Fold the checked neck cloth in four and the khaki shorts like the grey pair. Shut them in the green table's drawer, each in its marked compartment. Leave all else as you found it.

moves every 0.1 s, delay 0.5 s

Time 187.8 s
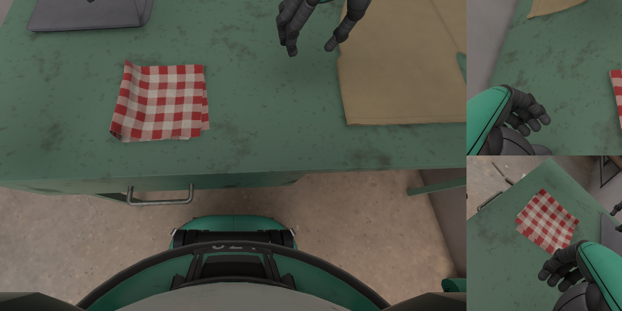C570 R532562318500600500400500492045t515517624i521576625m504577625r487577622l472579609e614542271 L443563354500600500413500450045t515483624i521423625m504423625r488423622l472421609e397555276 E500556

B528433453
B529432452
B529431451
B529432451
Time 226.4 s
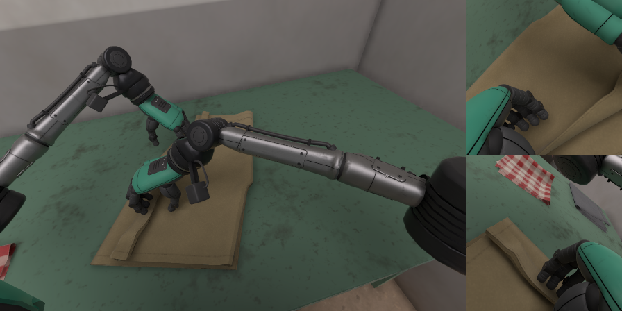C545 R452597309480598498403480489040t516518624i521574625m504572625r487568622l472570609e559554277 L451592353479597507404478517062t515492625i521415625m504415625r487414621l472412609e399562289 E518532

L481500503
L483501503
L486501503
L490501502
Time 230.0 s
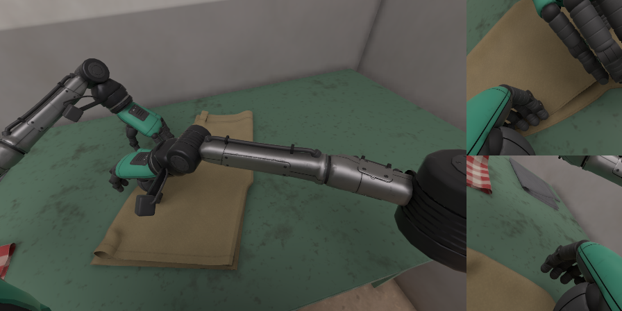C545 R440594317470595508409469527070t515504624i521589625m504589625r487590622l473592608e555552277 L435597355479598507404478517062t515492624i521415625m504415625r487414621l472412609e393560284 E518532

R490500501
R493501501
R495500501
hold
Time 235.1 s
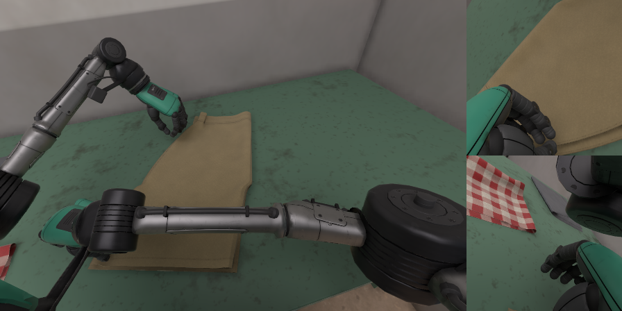C545 R423595288471595509409469527070t516504624i521589625m504589625r487590622l473592608e544561274 L450588366485598515402483512003t516460623i521444624m504441624r487439622l472437609e404562293 E518532

L525499513504499497500e512496509
L523499513504499497500e508492508
L520500513504498497500e506492507
Rt501495500 L519500513503499497500e509495507
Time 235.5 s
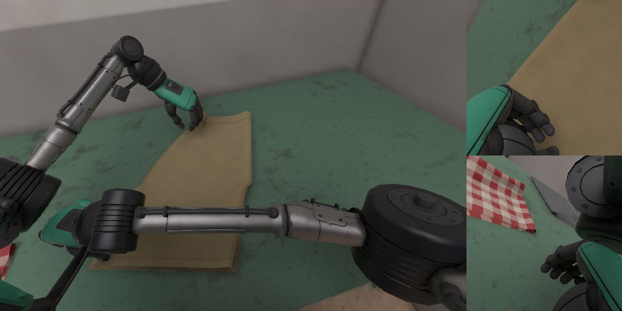C545 R423595288471595509409469527070t516504624i521589625m504589625r487590622l473592608e544561274 L461588371489597519401487509012t515466625i521440625m504440625r487439622l472437609e410563297 E518532

L516500513503499497500e509495506
L514499513504499497500e508497505
L509499513504498497500
R500504500t500496500 L506500513504498497500
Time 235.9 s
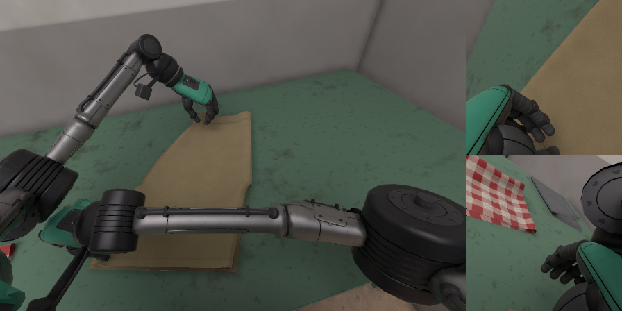C545 R423595288470595508409469527070t516505624i521589625m504589625r487590622l473592608e544561274 L472587377492597524401490507012t515466625i521440625m504440625r487439622l472437609e416562301 E518532

L501502514503499498500
L498505516502500499500
L497510518e510494505
L497514518e512494506
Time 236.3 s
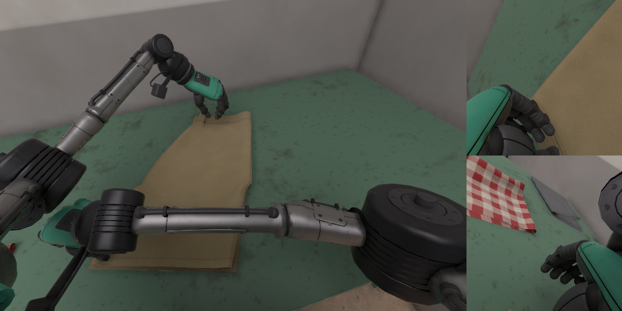C545 R423595288471595508409469527070t516504624i521589625m504589625r487590622l473592608e544561274 L479587383495596529400494505012t515466625i521440625m504440625r487439622l472437609e419560303 E518532

L497515513e508497503
L498514507e504500500
Rt501496500 L499513502e499501499
L500512500e498501499
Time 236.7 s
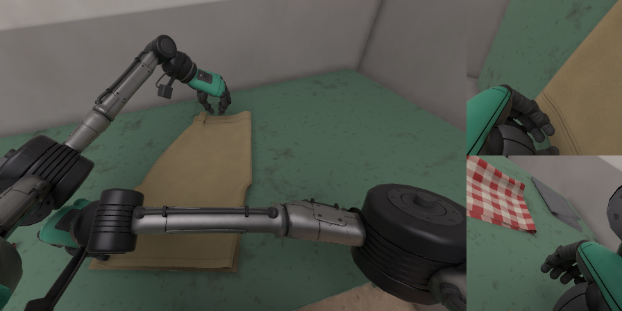C545 R423595288471595508409469527070t515504625i521589625m504589625r487590622l473592608e544561274 L480588389498595532400496503012t515466625i521440625m504440625r487439622l472437609e423559305 E518532

L500510500e498501499
L499507500
L499504500
hold
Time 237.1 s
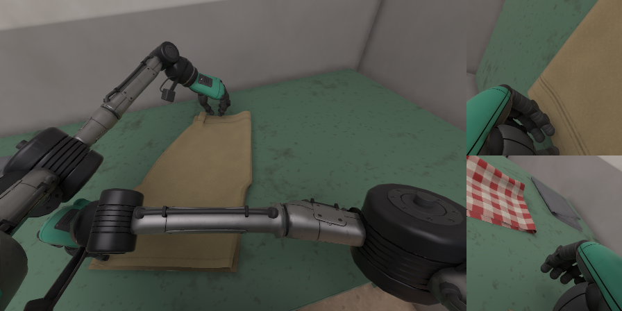C545 R423595287471595508409469527070t515504625i521589625m504589625r487590622l473592608e544561274 L479594394498595532400496503012t515466625i521440625m504440625r487439622l472437609e426558306 E518532

hold
Rt502496499
Lt499501500e497496500
hold
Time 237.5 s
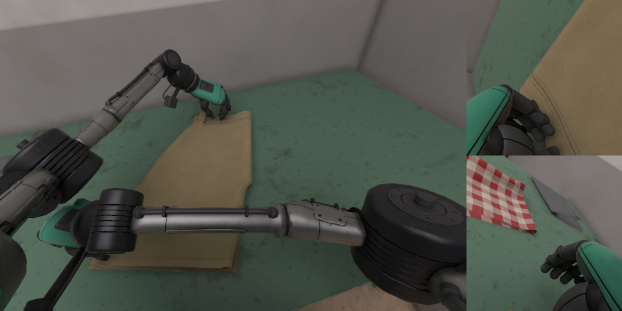C545 R423595288471595508409469527070t515504625i521589625m504589625r487590622l473592608e544561274 L479598394498595533400496503012t515466625i521440625m504440625r487439622l472437609e426558306 E518532

R500503501 Lt500504500i500495501m500496501r500497500l500497500e495493500
R500499501 Lt500511499i500488500m500491500r500491500l500491500
R500496501t502497500 L498501500t500519499i500480500m500487500r500491500l499486500
R500493501 L498500500t500524499i500473500m500484500r500487500l500485500
R501491500 L498500500t501527498i500468499m500483500r500483500l500483500
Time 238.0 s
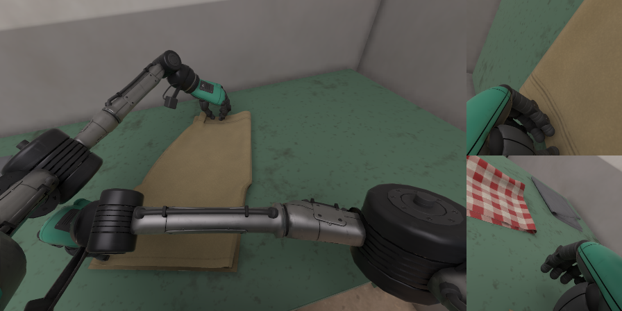C545 R423595288471595508409469527070t515504624i521589625m504589625r487590622l473592608e544561275 L479598394498594533400497503012t515467625i521440625m504440625r487439622l472437609e425558306 E518532

R501490500t500502500 L497501500t501525497i500471497m500486500l502489500
R500490501t499503500 L497501500t501518497i500479497r500489500e497496499
R500491501 L497501500t500511499i500492499l500497499e496494500
R500492500 L497500500t500491503i501510503m500504500r500502500l500503500e496495500
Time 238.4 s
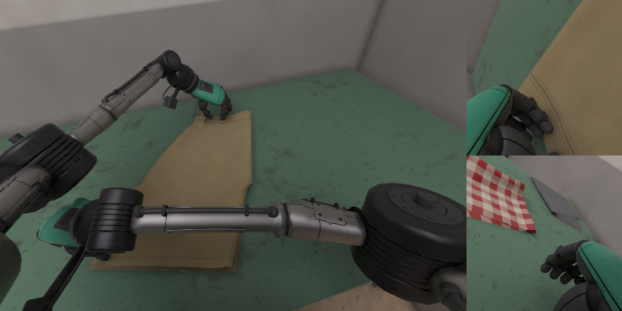C545 R423594288471595508409469527072t515502624i521589625m504589625r487590622l473592608e544561275 L479598394498594533400496503029t515476624i521433624m504431625r487431622l472428610e424556306 E518532

R500495499 L496500500t500478503i500520503m500507499r500506500l500505500
L496499501t500491502i501511502m500499500r500498500l500497499
L496501501t500498500i501503501m500499500r500496500l499493498
L496501500t500493500i500505500m500505500r500502500l499499498
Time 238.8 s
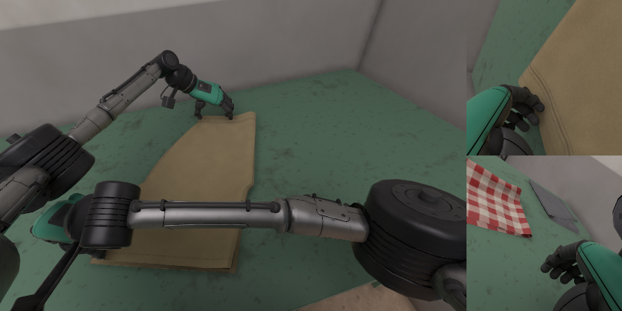C545 R423591288470595509409469527072t516503624i521589625m504589625r487590622l473592608e544560275 L477598394498595532400496503086t515506621i520399623m504413625r487414622l473411609e423555306 E518532

L496501500t500485500i500510500m500508499r500508500l499506500
L496501500t500490500i500508500
L496501500t500495500i500507500m500505500r500507500l500506500
L496501500500500500500m500504501r500507500l500506500
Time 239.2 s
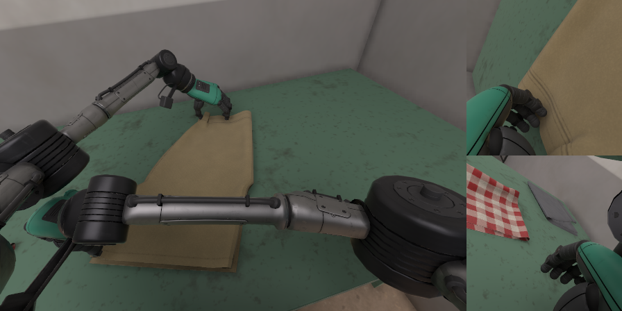C545 R423588288470595509409469527071t516504624i521589625m504589625r487590622l473592608e544559275 L476597394498594533400497503067t515495624i520409625m504417625r487416622l474417611e422554306 E518532

L496501500t499500500m500504501l500505500
L496501500i501504500r500504500l500504500
L496501500i501504500m500502500r500503500l500503500
L497501500m500502500r500503500l500503500
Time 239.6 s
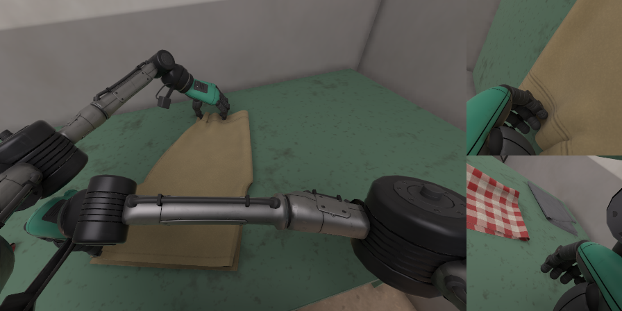C545 R423588288470595509409469527071t516504624i521589625m504589625r487590622l473592608e544559275 L475597394498595533400497503052t515485624i520414625m504422624r487419622l472418610e421554306 E518532

L497501501i500503500
L497501501i500503500r500502500l500502500
Lm500501500
hold
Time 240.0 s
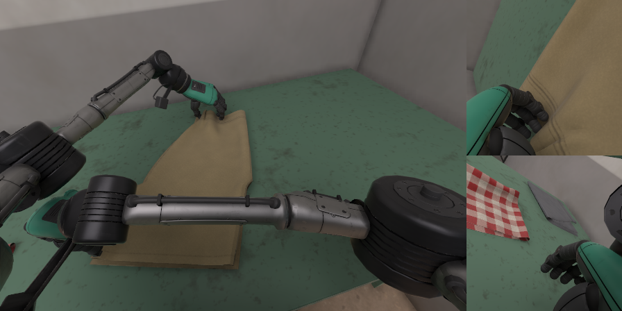C545 R423588288470595509409469527071t516504624i521589625m504589625r487590622l473592608e544559275 L473597394498595533400497503048t515485624i520417625m504426625r487426622l472424610e421554305 E518532

Li500503500
Lm500501500r500501500l500501500
L499499500r500500499
L499496500t500501500i500500501m500496500r500495500l500496500
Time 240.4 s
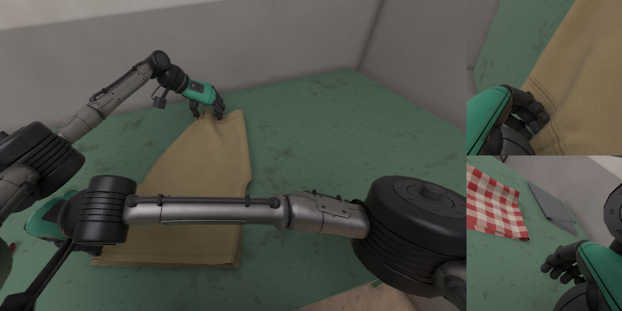C545 R423588288470595509409469527071t516504624i521589625m504589625r487590622l473592608e544559275 L472597395498594533400497503047t515485624i521419625m504428625r487429622l472427610e420554305 E518532

L498491500t500504500i500497500m500490500r500488500l500489500
L499486499t500505500i500496500m500487500r500487500l501488500
L499482498r500490500
L500481497l500494499
L500482496
L501482494
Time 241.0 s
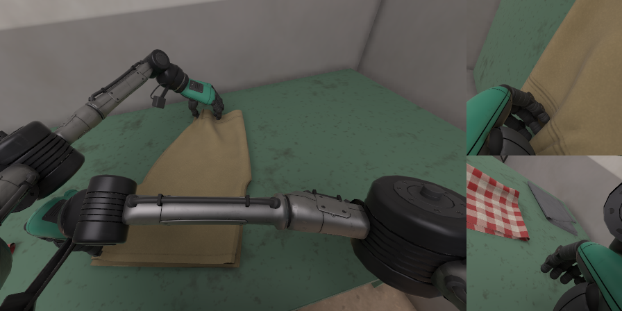C545 R423588288470595509409469527071t516504624i521589625m504589625r487590622l473592608e544559275 L472597395498595533400497503046t515485624i521420625m504429625r487429621l472428610e420554305 E518532

L501483493
L501486493
L501490495
L501494497
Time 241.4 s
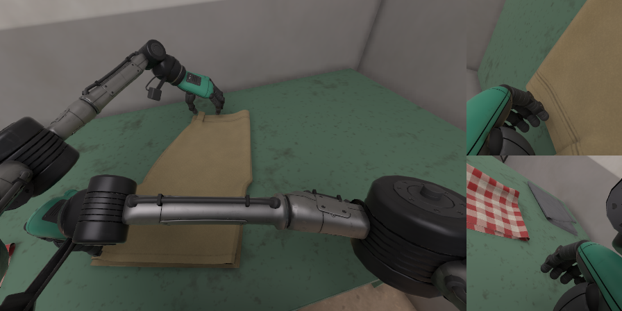C545 R423588288470595509409469527071t516504624i521589625m504589625r487590622l473592608e544559275 L471591394498594533400497503059t515490624i521416625m504416625r487416622l473415609e419551305 E518532

hold
hold
hold
R500496500e499499498 L500495500e500493499
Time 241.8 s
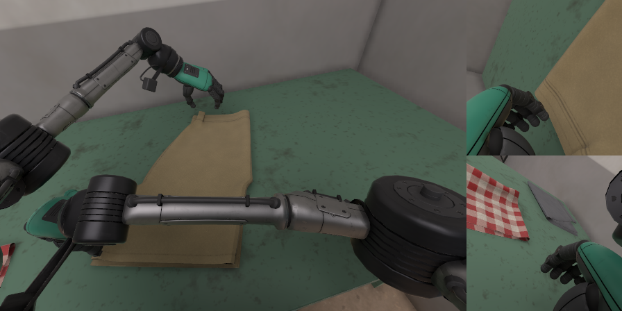C545 R423588288470595509409469527071t516504624i521589625m504589625r487590622l473592608e544559275 L472584391498594533400497503059t515490624i521416625m504416625r487415622l472413609e417550305 E518532

R500489500501500499500e498498493 L500487500e501485498
R500480499e496495488 L499477499501500500500e503477496
R500475498e496491486 L500472498501500500500e505473495
R500473499e497487486 L500471499e506472496
R500477500e498485488 L501477500e507474496
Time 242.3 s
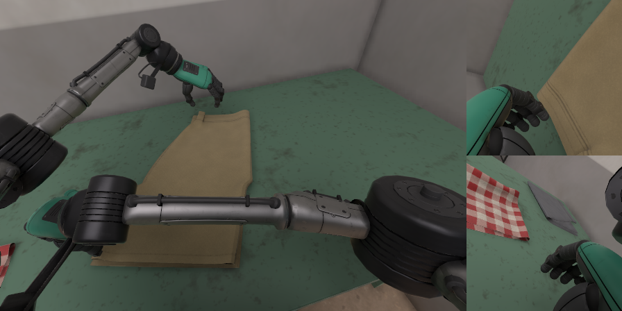C545 R423589288470595509409469527071t516504624i521589625m504589625r487590622l473592608e544559275 L472583391498595533400497503059t515490624i521416625m504416625r487415622l472413609e416550304 E518532

R500479500e498485489 L500480500e507475496
R500480500e498484489 L500481500e507476496
R500480500e498484489 L500481500e508475496
R500480500e498484489 L501480500e509474497
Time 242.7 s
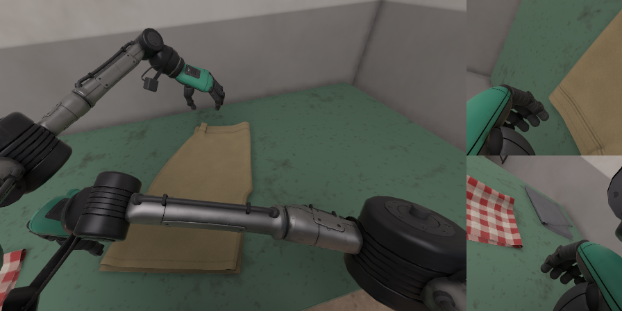C543 R424588291471595510409469526071t516504624i521589625m504589625r487590622l473592608e544564275 L473581394498594533400497503059t515490624i521416625m504416625r487415622l472413609e418548307 E518532

R500480500e497486488 L501481500e509475497
R500484500e497488487 L500487500e509477497
R500492500499500501500e497496488 L500495500499500500500e507484498
Re498502493 L500501500
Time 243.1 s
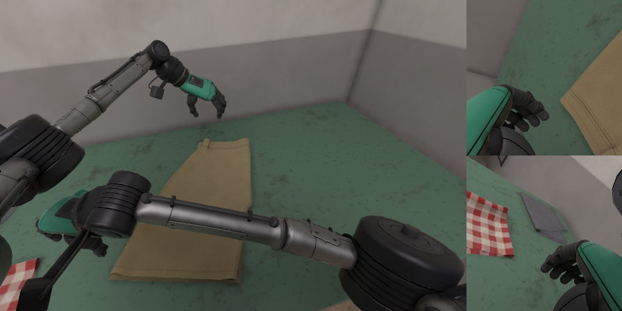C540 R425590296471595510409469527071t516504624i521589625m504589625r487590622l473592608e544568275 L475583399498594533400497504059t515490624i521416625m504416625r487415622l472413609e423549310 E518532

hold
L500499502
hold
hold
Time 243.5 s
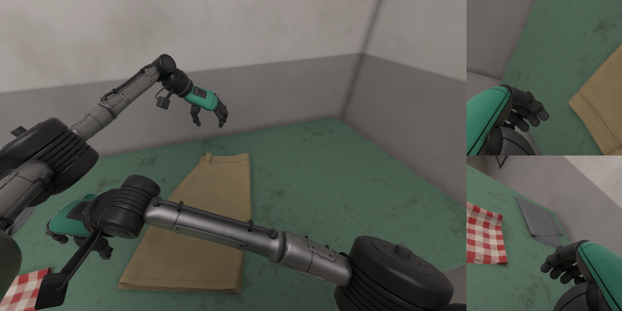C538 R427594301471595509409469527071t516504624i521589625m504589625r487590622l473592608e544574275 L477587404498594533400497504059t515490624i521416625m504416625r487415622l472413609e428551314 E518532

B496501505
B485505516
B472509532
R497499496501500499500 B459512545
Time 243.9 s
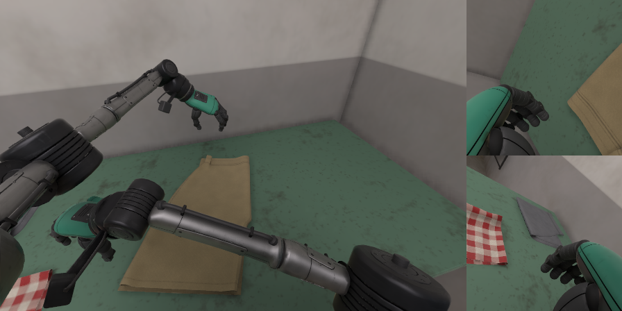C538 R427595301470595508409469527071t516504624i521589625m504589625r487590622l473592608e544576273 L477589404498595532400497504059t515490624i521416625m504416625r487415622l472413609e430549314 E518532

B450514555
B445516560
R500499498 B444516562
B448514559
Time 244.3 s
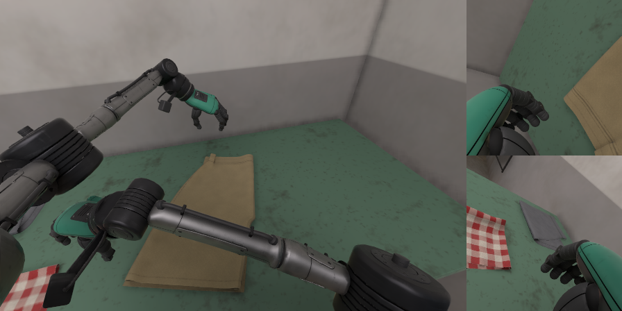C538 R427594301470595508409469527071t516504624i521589625m504589625r487590622l473592608e544575272 L476590404498595532400496504059t515490624i521416625m504416625r487415622l472413609e430549315 E518532

B455512551
B465510540
B477507526
hold
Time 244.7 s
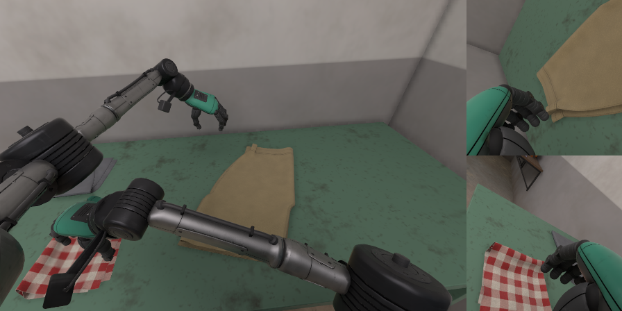C538 R428595301471595509409469527071t516504624i521589625m504589625r487590622l473592608e548575275 L477589405498595532400497504059t515490624i521416625m504416625r487415622l472413609e434549319 E518532

hold
hold
hold
hold
